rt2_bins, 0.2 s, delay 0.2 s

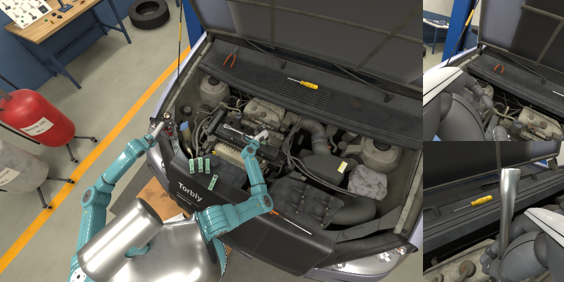R 495 -704 946, 86 -31 -41, -24 -95 22, 0, tips 12 42 124, 21 47 125, 6 45 63. L 531 -236 1168, -21 -86 -46, -96 27 -7, 18, tips 18 -24 107, 17 -70 108, 7 -43 74. Base. Camera -35 -241 2006, 46 -13 -88, -38 -92 -7

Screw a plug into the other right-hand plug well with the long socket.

0 159 135 127 125 145 132 255 129 128 128 128 129 129 128 128 128 128 128 128 128 128 128 207 128 128 128 128 128 128 128 128 128 128 128 128
